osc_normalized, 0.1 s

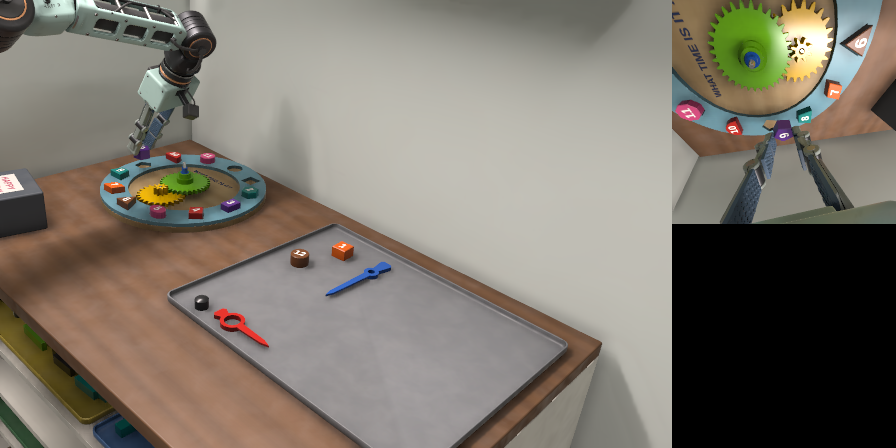R 707 137 89, -6 49 -87, -99 -10 2, 30. Base. Camera -152 -973 639, 72 51 -46, 61 -79 8

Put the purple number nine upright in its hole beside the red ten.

[0.037, 0.044, -0.030, 0.000, 0.001, -0.060, 0.98, 0.000, 0.000, 0.000]
